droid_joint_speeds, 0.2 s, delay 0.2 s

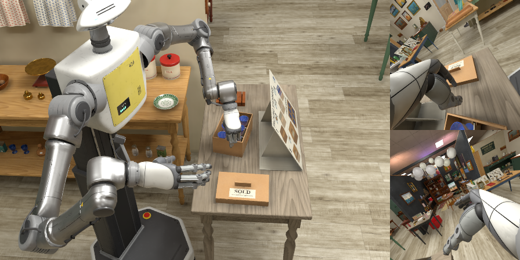R joints 15 57 22 115 -89 62 -127, 530 -291 1411, 22 88 -43, 98 -17 14, 104, tips 9 -10 133, 25 112 135, 7 113 135, -11 113 131. L joints 2 71 -47 130 40 -36 9, 399 287 941, -2 -1 -100, -64 77 0, 15, tips 15 -28 134, 16 -72 135, 6 -47 80, -11 -43 72. Torso joints 919. Base. Camera 948 -977 2238, -37 65 -66, 89 45 -6

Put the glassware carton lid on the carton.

[0.00, 0.00, 0.00, 0.00, 0.00, 0.00, 0.00, 0.00, 0.000, 0.000, 0.000, 0.000, 0.000, 0.000, 0.000, 0.000, 0.000, 0.000, 0.000, 0.000, 0.09, -0.46, -0.14, -0.13, -0.73, -0.19, -0.26, 0.87, 0.001, 0.008, 0.002, -0.002, -0.021, 0.005, 0.001, 0.000, 0.008, 0.000, 0.000, 0.000, 0.000, 0.000, 0.000, 0.00]
